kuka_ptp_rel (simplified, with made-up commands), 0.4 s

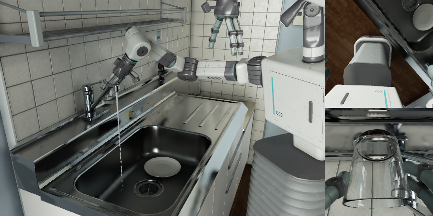R joints 89 54 -46 87 -138 102 144, 712 -446 426, 46 -41 -79, 66 75 -1, 67, tips 0 -45 145, 12 38 146, -12 40 146. L joints 157 9 -103 74 -38 103 -26, 411 -61 636, 0 0 -100, 0 -100 0, 126, tips 0 75 145, 12 -74 147, -12 -74 147. Torso joints 167. Camera 889 688 759, -32 -88 -35, -94 34 0

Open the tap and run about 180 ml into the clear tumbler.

R: PTP_REL {A1 -4.40, A2 1.85, A3 -0.32, A4 9.12, A5 0.96, A6 1.77, A7 7.15}
R: GRIP(52.0)
L: PTP_REL {A1 -0.02, A2 0.05, A3 -0.01, A4 0.01, A5 -0.02, A6 0.00, A7 -0.04}
